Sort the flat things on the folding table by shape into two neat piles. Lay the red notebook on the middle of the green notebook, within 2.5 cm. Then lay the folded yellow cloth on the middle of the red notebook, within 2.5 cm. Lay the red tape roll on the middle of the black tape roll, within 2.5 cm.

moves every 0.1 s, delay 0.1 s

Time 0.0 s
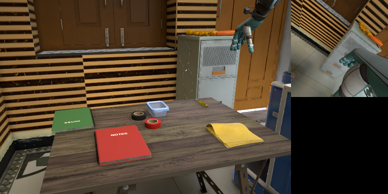C518 R624530540500600500474500596114t518487647i525624648m505625649r485625645l467623622e724410528

hold
Rt500498500i500503499m500501500
Rt500490496i500512494m500507496r500503498l500501499
Rt499481490i500521487m500517489r500512493l499507496
Rt500476483i500524481m500526482r500522485l498516488
Rt501480483i500518482m500522482r500523483l498521483
Rt500488489m500512489r500513488l498518482
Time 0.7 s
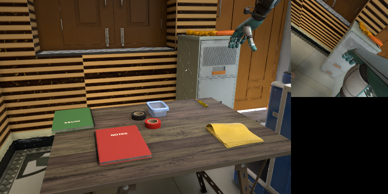C518 R624530540500600500474500596114t518464633i525647633m505647634r485643633l466633615e724410528

Rt500495495m500504495r500507493
Rr500505495
Rt500500499m500499500r500501499
R491502496500498500500t500504503i500497504m500495505r500495505l501495505
R478505491500494500500t500507507i500493507m500492508r500491509l502492508
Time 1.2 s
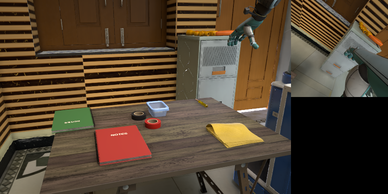C518 R624530540500600500474500596114t518457625i525654626m505654627r485653623l465644605e724410528

R462509484500490500500t500510509i500490509m500490509r500490509l501490509
R450511479500486500500t500511508i500489509m500490509r500489509l500492507
R442513476500484500500t500511507i500489508m500489508r500489508l500492506
R439515474499483500500t500509506i500489508m500489508r500489507l500492505
R437515474499483500500i500489508m500489507r500489507l500491505
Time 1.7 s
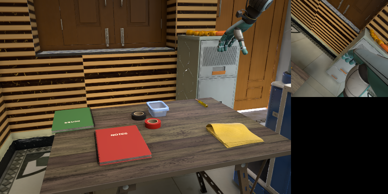C518 R607534533501600500458500591114t518472638i525638640m505638641r485636638l467628619e709409525

R436515473499483500500t500503502i500489507m500490506r500490506l500495503
R436515473499483500500t500503501i500489505m500489504r500489503l500499501
R436515473499483501500t500505503m500495502r500495501
R436514474499483501500t500508505i500496502m500496501r500496500l500499501
R436514474499483501500t500510505i500498501m500495500r500498500l500497501
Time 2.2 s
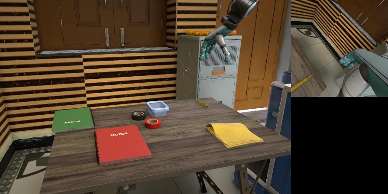C518 R581540522502600500438502578114t518480643i525623648m505623649r485622645l467622623e684411520

R436514473499483501500t500508503i500496500l500498501
R436515473499483501500t500506502r500499500l500501500
R436515473499483501500i500499500l500502499
R436515474500482500500t500503501i500500501l500499500
R436514474500482500500i500500501
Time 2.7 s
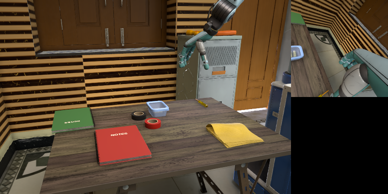C518 R555547511503600500421503561111t518491648i525619649m505618649r485620644l467619625e662417515

R436514473499483501500i500499500
R436514473499483501500
R436514474499483501500
R435514474499483501500
R435514474499483501500l499504498
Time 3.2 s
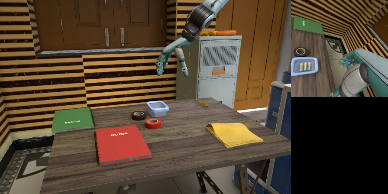C518 R529553499504600500408504540108t518492648i525618649m505618649r485620644l468615626e641425510

R435514474499483501500
R436514474499483501500
R436514474499483501500
R435514474499483501500
R435514474499483501500
